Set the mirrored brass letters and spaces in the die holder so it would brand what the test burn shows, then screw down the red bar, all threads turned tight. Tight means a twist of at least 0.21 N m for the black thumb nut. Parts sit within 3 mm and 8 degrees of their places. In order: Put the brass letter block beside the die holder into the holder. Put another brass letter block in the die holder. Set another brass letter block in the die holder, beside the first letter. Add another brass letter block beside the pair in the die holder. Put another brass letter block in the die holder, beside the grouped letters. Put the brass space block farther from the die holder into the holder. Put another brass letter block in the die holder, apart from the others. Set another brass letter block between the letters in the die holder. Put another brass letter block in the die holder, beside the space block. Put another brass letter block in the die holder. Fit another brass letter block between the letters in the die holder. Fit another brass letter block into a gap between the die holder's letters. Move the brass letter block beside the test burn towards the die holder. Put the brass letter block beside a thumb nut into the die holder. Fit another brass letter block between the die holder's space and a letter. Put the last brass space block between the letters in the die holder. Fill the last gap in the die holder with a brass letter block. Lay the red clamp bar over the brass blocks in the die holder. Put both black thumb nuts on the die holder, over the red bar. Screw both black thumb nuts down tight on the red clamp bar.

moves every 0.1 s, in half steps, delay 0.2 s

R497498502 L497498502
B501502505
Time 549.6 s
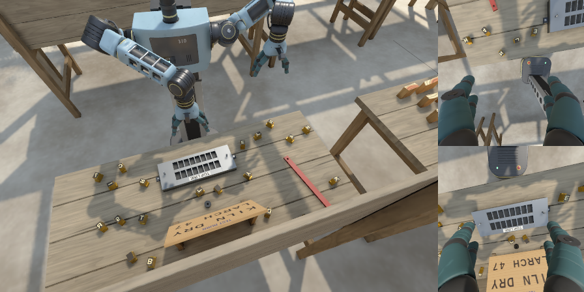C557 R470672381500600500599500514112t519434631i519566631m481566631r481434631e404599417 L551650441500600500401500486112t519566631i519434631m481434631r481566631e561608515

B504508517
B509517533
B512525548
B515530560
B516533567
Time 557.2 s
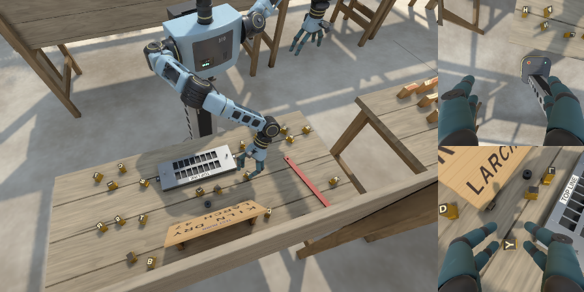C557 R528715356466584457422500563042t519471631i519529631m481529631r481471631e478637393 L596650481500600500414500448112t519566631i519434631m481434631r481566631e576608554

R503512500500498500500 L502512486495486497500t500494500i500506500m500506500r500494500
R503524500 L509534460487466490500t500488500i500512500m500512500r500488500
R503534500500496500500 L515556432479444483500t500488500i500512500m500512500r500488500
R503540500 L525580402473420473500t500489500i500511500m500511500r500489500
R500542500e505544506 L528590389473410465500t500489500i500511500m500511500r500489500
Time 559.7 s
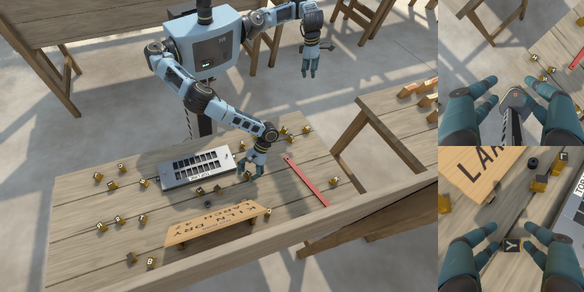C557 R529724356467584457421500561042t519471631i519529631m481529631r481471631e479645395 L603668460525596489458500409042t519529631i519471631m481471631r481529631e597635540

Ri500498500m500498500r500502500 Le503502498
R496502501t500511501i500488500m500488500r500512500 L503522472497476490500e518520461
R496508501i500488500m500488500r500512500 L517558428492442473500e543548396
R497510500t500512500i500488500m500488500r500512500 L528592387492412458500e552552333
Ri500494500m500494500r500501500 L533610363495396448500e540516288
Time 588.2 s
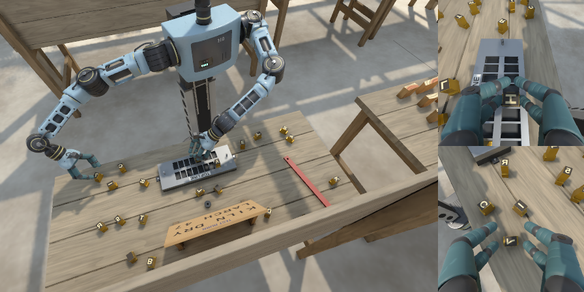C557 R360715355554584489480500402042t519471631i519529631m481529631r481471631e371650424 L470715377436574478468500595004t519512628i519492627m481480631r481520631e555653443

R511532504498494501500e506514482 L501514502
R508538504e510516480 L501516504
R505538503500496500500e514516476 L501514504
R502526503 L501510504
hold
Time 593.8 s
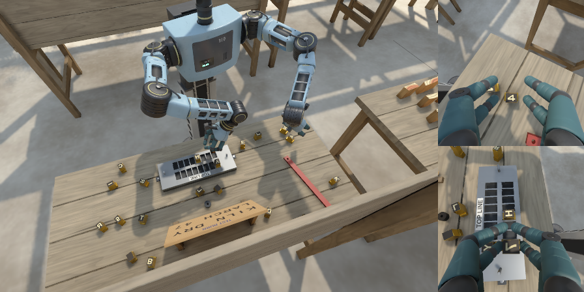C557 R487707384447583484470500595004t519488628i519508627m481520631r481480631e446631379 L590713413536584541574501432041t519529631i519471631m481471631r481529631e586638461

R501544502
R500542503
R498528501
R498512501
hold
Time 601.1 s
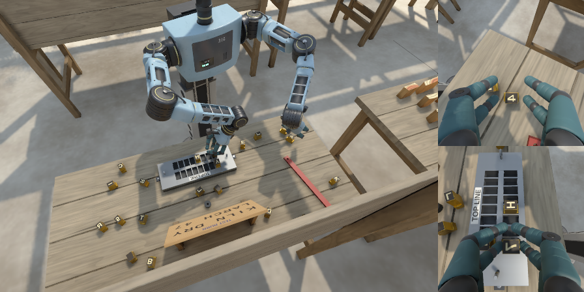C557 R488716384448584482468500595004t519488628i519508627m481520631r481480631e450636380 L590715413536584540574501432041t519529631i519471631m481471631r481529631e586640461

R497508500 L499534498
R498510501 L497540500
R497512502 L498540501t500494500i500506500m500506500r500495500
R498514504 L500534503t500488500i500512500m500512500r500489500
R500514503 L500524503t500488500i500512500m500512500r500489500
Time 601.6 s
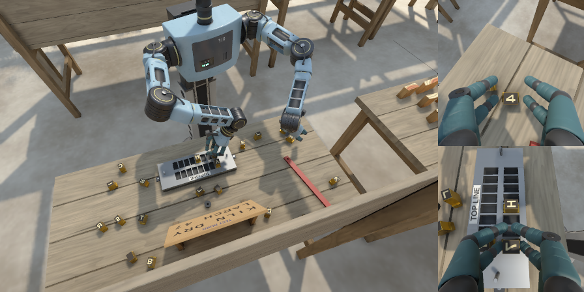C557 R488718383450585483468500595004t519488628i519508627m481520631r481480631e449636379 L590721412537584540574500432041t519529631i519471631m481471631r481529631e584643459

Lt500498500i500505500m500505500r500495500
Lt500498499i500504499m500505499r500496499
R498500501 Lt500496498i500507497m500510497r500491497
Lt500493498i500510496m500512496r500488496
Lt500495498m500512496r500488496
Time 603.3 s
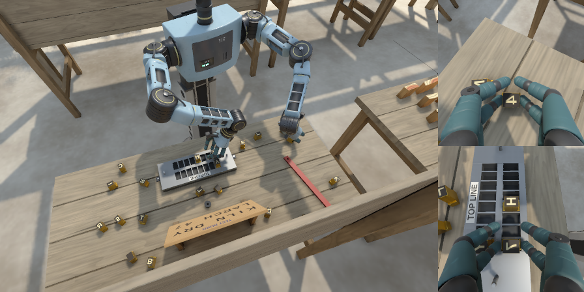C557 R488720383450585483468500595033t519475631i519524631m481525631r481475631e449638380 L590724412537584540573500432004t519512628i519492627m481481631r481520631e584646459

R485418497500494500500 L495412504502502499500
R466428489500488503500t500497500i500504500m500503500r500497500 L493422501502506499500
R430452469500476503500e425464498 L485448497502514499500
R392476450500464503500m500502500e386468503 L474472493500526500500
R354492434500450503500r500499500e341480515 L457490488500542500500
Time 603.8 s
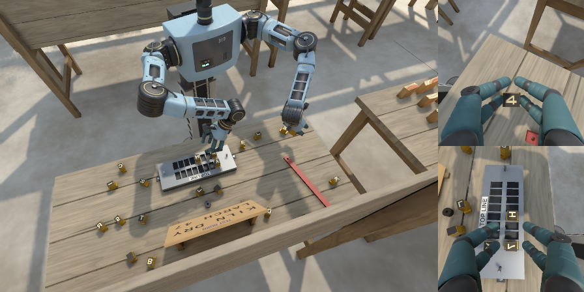C557 R486706382451585481465500594036t519474631i519526631m481527631r481473631e443630379 L590710413538584539572500431004t519512628i519492627m481481631r481520631e586638461

R332498425500442503500e302498538 L442496484500558500500
R324498424500436500500e271538575 L423498479500576500500
R323500425500436500500e263582619 L409498475500590500500
R323500425498436501500e280604667 L397498469500602500500e478476482
R320500425495438504500e321596696 L390498467500612500500
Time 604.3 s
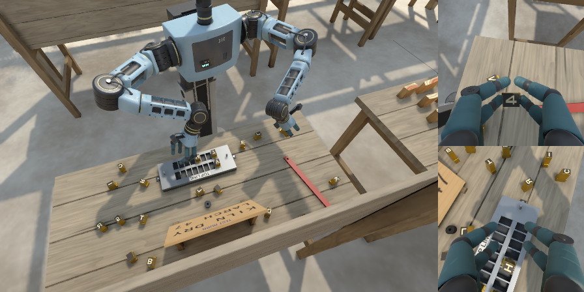C557 R453703366462585463430500572041t519471631i519529631m481529631r481471631e408628385 L579707408550584521539500408004t519512628i519492627m481481631r481520631e585634460

R328506429495440504500e375568694 L385498466500618500500
R343516435494446505500e421538666 L382500466501620502500
R378536451494458505500e461518609 L379500465501620502500
R419554467495472504500e483510559 L379500465501620502500
R456556483 L376500465501622502500
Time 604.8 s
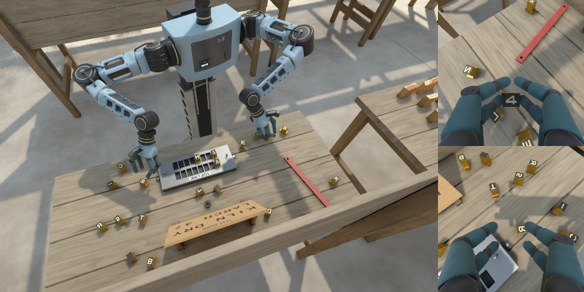C557 R419705349482585450406501535042t519471631i519529631m481529631r481471631e371646422 L554707399550583476457500410004t519512628i519492627m481481631r481520631e581629457

R481544495 L375500466500622500500
R493524501498498501500 L374498469500622503500
L374498472500622503500
L375496473500622503500e480494488
L375498473500622503500e470490481
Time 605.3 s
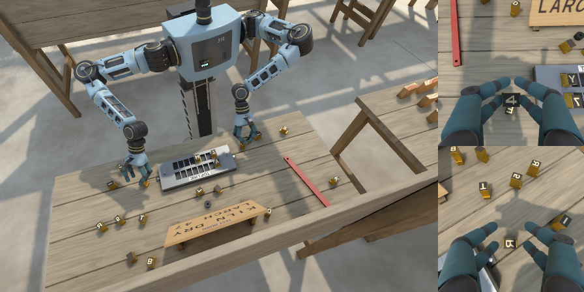C557 R411715346485584448404500527042t519471631i519529631m481529631r481471631e369647429 L526708390513584447402501479004t519512628i519492627m481481631r481520631e578627455

L378498474501618502500e459492474
L382494473500614503500e455512469
L393492474498606504500
L403492477498596504500
L421494483498580504500
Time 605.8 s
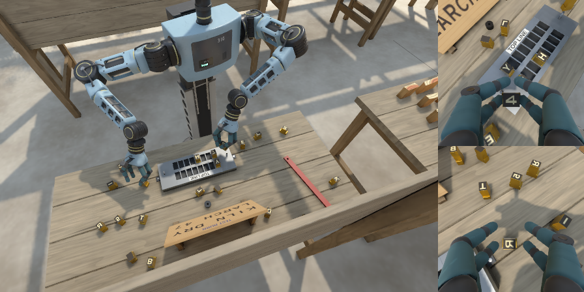C557 R411715346485584448404500527042t519471631i519529631m481529631r481471631e369646429 L499708385468585459422501562004t519512628i519492627m481481631r481520631e571626450

L437496488499564506500
L457496493500544503500
L470500498500530503500
L484510500498516501500
L494524502
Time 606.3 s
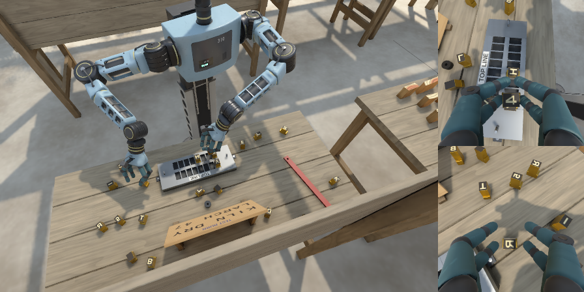C557 R411715346485584448404500527042t519471631i519529631m481529631r481471631e369647429 L483708381450584480463500593004t519512628i519492627m481481631r481520631e564639445

L498536501
L500546503
L501536502
L502522503
hold
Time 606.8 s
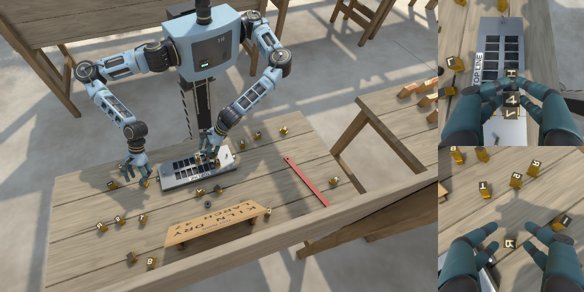C557 R411715346485584448404500527042t519471631i519529631m481529631r481471631e369647429 L481713381449584482468500595004t519512628i519492627m481481631r481520631e561645444

hold
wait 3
R502498503
R504498505
L501498504
hold
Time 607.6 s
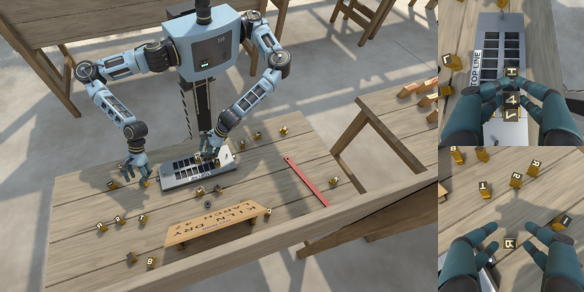C557 R411715346485584448404500527042t519471631i519529631m481529631r481471631e369647429 L482717381449584482467500595004t519512628i519492627m481481631r481520631e560647444

hold
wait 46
L502500503500502503500
L505502503
L505504503498502504500
L504506502
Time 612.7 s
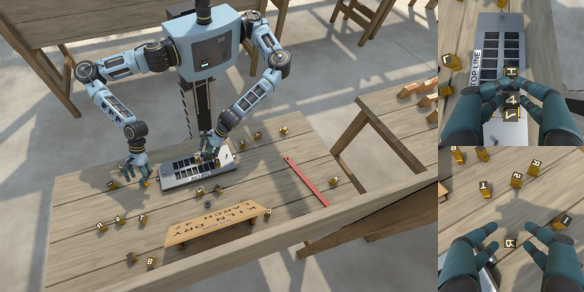C557 R411715346485584448404500527042t519471631i519529631m481529631r481471631e369647429 L482717381449584482468500595004t519512628i519492627m481481631r481520631e561647444

R502504503 L501508502
R502512503 L500510503
R503524500 L501512504
R503534500e508484471 L501514504i500499500
R503540500e508482468 L502512503t500503501i500495502m500507498r500493498
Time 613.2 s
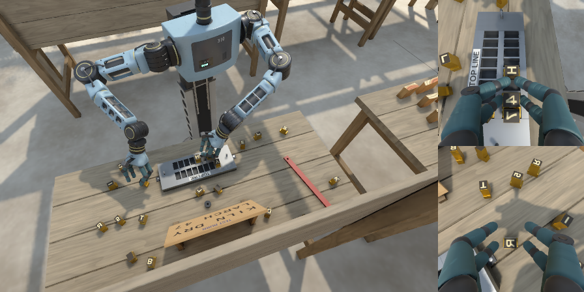C557 R411716346485584448404500527042t519471631i519529631m481529631r481471631e369646428 L482719381447583482468500595004t519512628i519492627m481481631r481520631e561649445

R504542502t500506500i500495500m500494500r500506500 L501510502t500509502i500488503m500499499r500500499
R501532502t500512500i500489500m500488500r500512500 Lt500513503i500484504m500494500r500505500
R500522503t500512500i500489500m500488500r500512500 L500498503i500486503m500493500r500505500
Rt500506500i500489500m500495500r500510500 L501484504t500506501r500505501
R501504504t500504500i500496500m500501500r500499500 L501466504r500503500
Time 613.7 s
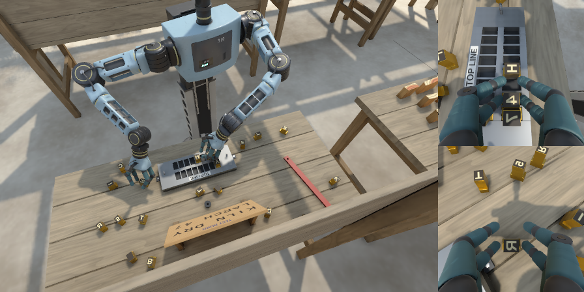C557 R412724346485584448404500527032t519477631i519525631m481524631r481476631e371644423 L482721381447583482468500595021t519520630i519482630m481479630r481522631e560651445

Ri500496500r500499499 L502438503m500499500r500501500
R500498503t500504499i500497499m500492498r500507498e502494493 L501414504
R500484503t500506497i500493497m500487496r500512496e498490501 L505400506502500499500
R500464503t500507497i500490496m500484495r500516495e496488508 L517404512502502496500t500503500i500497500m500497500r500503500
R502436503e492492522 L543432525504506492500
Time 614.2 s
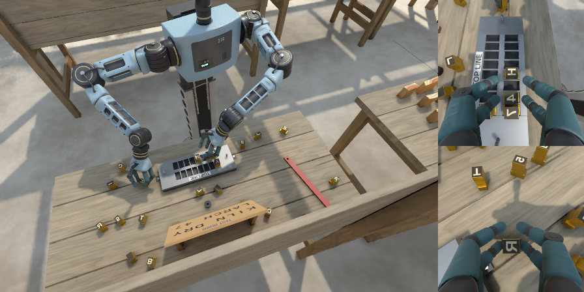C557 R412726346485584448404500527014t519485631i519515631m481521631r481480631e371644422 L482713381447583482468500595036t519526631i519474631m481474631r481526631e562646445

R505416503500502500500m500485495e489498529 L573460542505512486500
R518412506500506500500i500498499 L609486562507516477500
R538422513500514500500 L638498575508520471500e576462552
R580448524500530500500r500514495 L655504585509522465500e579460562
R621474535498544501500 L663506591509524465500e579460572
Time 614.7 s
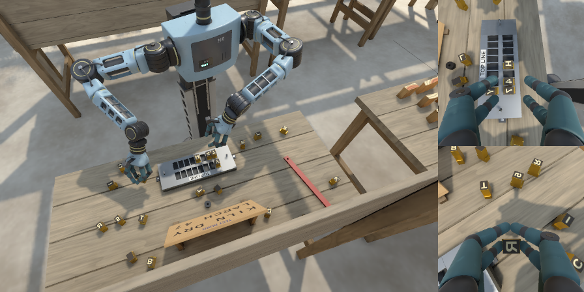C557 R412713346485584448404500528000t519492628i519507627m481520631r481481631e369642426 L493699387453587486473501596041t519529631i519471631m481471631r481529631e571636449

R657490545498556501500 L665506594507524464500e574464579
R677496552498564501500 L666508596507524464500e569468585
R688496556498570501500 L666508596506524462500e561468592
R692496558498570501500 L662510597504524464500e554472595
R692496561500570500500 L646510589503522465500e546482591
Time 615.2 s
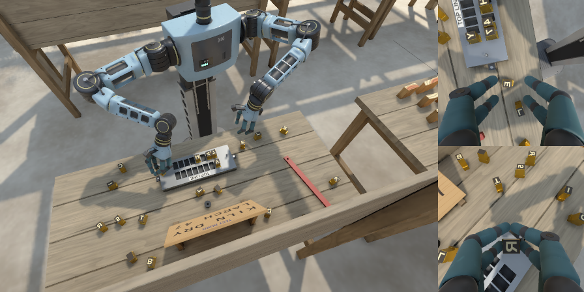C557 R437707353469584455418500557000t519492628i519507627m481520631r481481631e384640401 L527700406475597496490501599041t519529631i519471631m481471631r481529631e589627466

R685498561500566500500e722492433 L624512578502520470500e537494580
R659498554502558499500e695478464 L590518557503514478500e526500559
R626500541499546498500e658470491 L558522538502508486500
R578512525499530498500e602488501 L529520521501504492500
R540526512e556504504 L509512508
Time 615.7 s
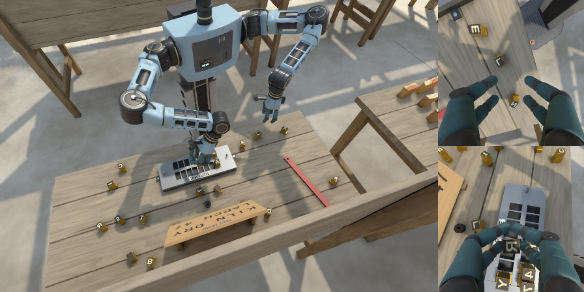C557 R473707364452583474451499587000t519492628i519507627m481520631r481481631e430639378 L556702422495600499504501600041t519529631i519471631m481471631r481529631e599624485

R512542506500506497500e527516502 L500506503
R501548502
R498536501
hold
R500506503
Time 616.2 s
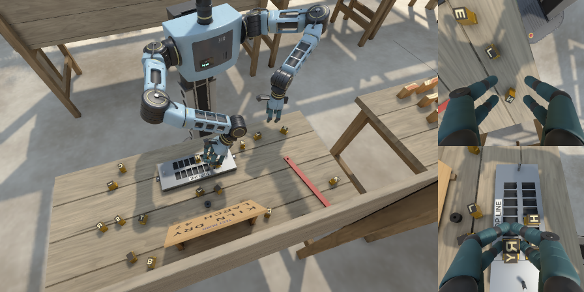C557 R486712369448583483468499595000t519492628i519507627m481520631r481481631e444639379 L561706426500600500507500600041t519529631i519471631m481471631r481529631e600624487

hold
hold
hold
R497500500499500498500
R496502498
R496506501
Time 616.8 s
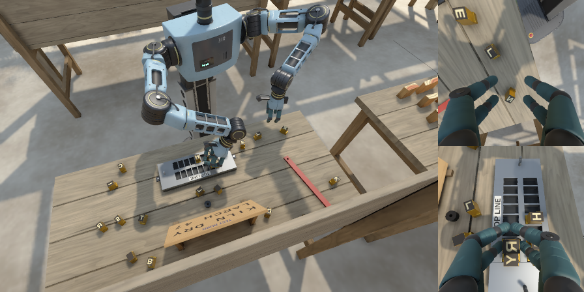C557 R487716369448584483468500595000t519492628i519507627m481520631r481481631e444640379 L561706426500600500507500600041t519529631i519471631m481471631r481529631e600624487

R496508501499500498500
R498510501
R498510501
R498512501
R500514503
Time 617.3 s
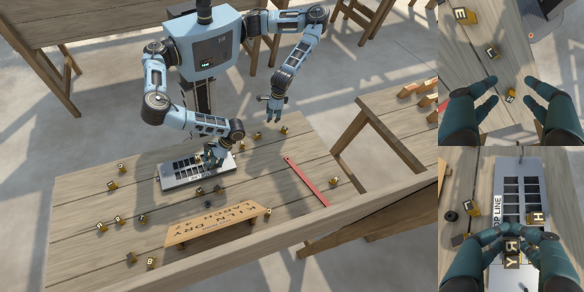C557 R486718368449584482468501595000t519492628i519507627m481520631r481481631e444641379 L561706426500600500507500600041t519529631i519471631m481471631r481529631e600624487

R500514503t500496501i500504502m500490497r500509497
R500512503t500488502i500513503m500499499r500500499
R498506501t500483503i500518504m500505500r500494500
Ri500516503m500506500r500493500
Rm500506500r500494500
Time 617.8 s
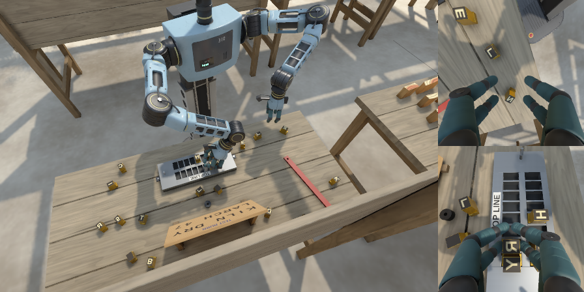C557 R486721368449584482468501595002t519490629i519508628m481520631r481481631e445642379 L562706426500600500507500600041t519529631i519471631m481471631r481529631e600624487

R498496501t500497500m500503500r500497500
R498486501i500502500m500502500
R498470501m500502500
R498452504m500501500
R497442505t500497500i500503500m500503500r500497500
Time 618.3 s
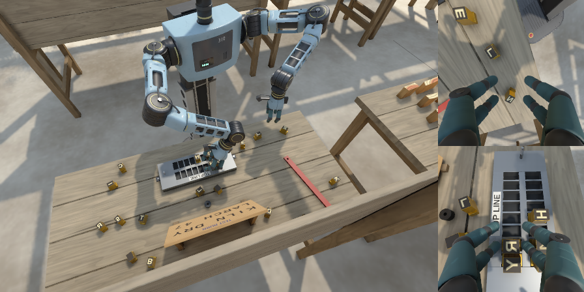C557 R486721368449584482468501595035t519474631i519526631m481526631r481474631e444642379 L562706426500600500507500600041t519529631i519471631m481471631r481529631e600624487

R495448504
R495462504501500502500r500498500
R497478502
hold
hold
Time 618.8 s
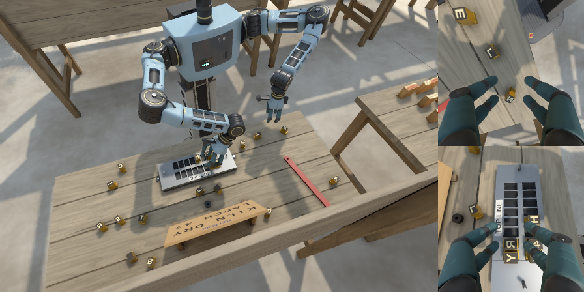C557 R486711369449584482468501595040t519472631i519528631m481528631r481472631e442638378 L561706426500600500507500600041t519529631i519471631m481471631r481529631e600624487

hold
hold
hold
R497500502
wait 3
R496488495500498500500
R494468489499492498500t500494500i500506500m500506500r500494500
R490428467500480497500t500491500i500509500m500509500r500491500
